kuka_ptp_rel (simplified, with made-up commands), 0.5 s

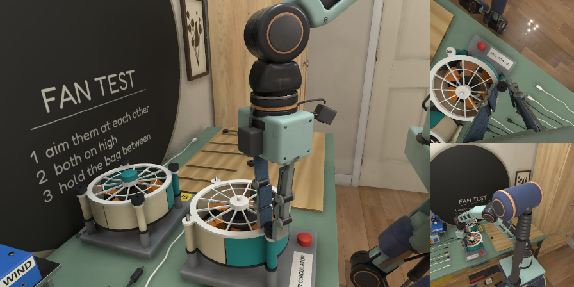R joints -69 34 -32 97 21 55 160, 384 367 159, 0 0 -100, -76 65 0, 26. Torso joints 354. Base. Camera 321 748 442, 35 -87 -36, -94 -35 -6

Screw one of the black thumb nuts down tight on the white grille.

PTP_REL {A1 -1.84, A2 0.89, A3 -2.76, A4 -0.27, A5 1.99, A6 0.83, A7 6.53}
GRIP(0.0)
